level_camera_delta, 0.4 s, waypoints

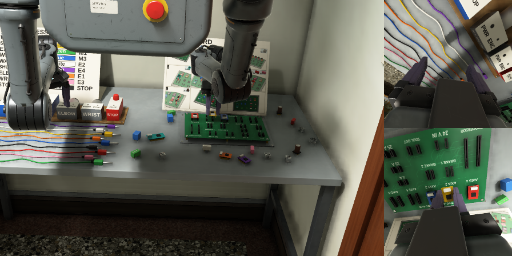R 113 637 1338, 0 100 -9, -100 0 -4, 26. L -442 594 1221, 0 100 0, 76 0 65, 94. Base. Camera 696, 3 47 88, 100 -5 0

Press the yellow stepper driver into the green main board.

R491508515500503500490 L500500499500500500500
